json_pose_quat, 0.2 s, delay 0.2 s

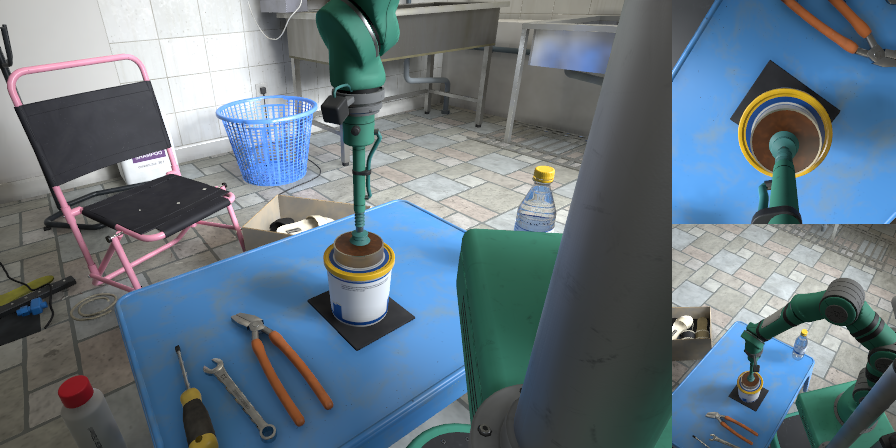R 361 324 543, 0 0 -100, 0 100 0, 40. Camera -199 245 889, 86 18 -49, 18 -98 -4
{"arm": {"position": [0.361, 0.324, 0.543], "rotation": [0.002, 0.000, 1.000, -0.001], "gripper": 0.040}}

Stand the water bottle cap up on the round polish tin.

{"arm": {"position": [0.388, 0.271, 0.588]}}
